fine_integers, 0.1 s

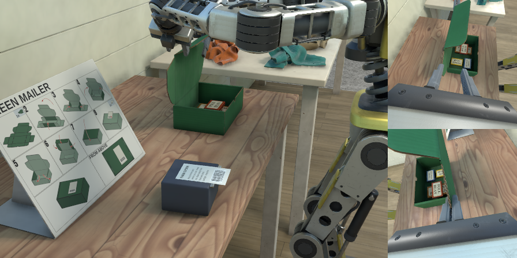R 577 -153 175, -5 71 -71, 100 7 0, 2. L 513 202 279, 16 -70 -70, -99 -7 -16, 40. Base. Camera -26 1405 612, 35 -85 -40, -93 -38 0
57704,-15339,17503,-16882,-18135,-7003,210,51276,20244,27922,18179,-18109,9161,4029,0,0,0

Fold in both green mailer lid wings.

57713,-15369,17504,-16880,-18134,-6994,0,52990,21663,25943,18294,-17187,7792,4029,2,-1,0
